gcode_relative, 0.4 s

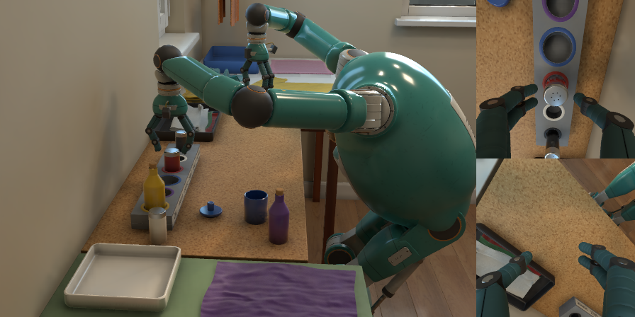R 412 -195 156, 0 0 -100, -75 66 0, 71, tips 0 -45 146, 12 43 147, -12 43 147. L 582 259 105, 0 -1 -100, 100 7 0, 55, tips 0 37 145, 12 -35 146, -12 -36 146. Base. Camera 189 1698 663, 14 -92 -37, -99 -15 0

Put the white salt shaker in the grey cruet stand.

T1 G91 G1 X0.0 Y0.0 Z0.0 A0.0 B0.0 C0.0 S71.2
T2 G91 G1 X-38.9 Y40.6 Z15.3 A0.0 B0.0 C0.0 S55.1
